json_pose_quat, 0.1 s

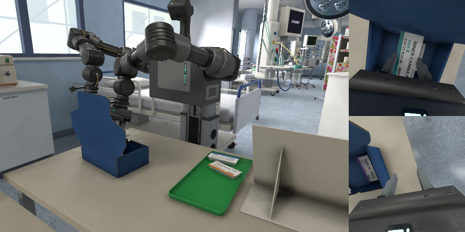R 465 -248 146, 17 0 -98, 1 -100 0, 52. L 489 -7 118, 29 1 -96, 3 -100 0, 51. Base. Camera 1013 764 459, -73 -63 -27, -65 76 2
{"right": {"position": [0.465, -0.248, 0.146], "rotation": [0.002, 0.996, 0.005, 0.088], "gripper": 0.052}, "left": {"position": [0.489, -0.007, 0.118], "rotation": [0.003, -0.989, -0.013, -0.145], "gripper": 0.051}, "base": [0.000, 0.000, 0.000]}

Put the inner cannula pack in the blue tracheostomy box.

{"left": {"position": [0.490, -0.049, 0.089], "rotation": [0.002, -0.989, -0.013, -0.146], "gripper": 0.040}}
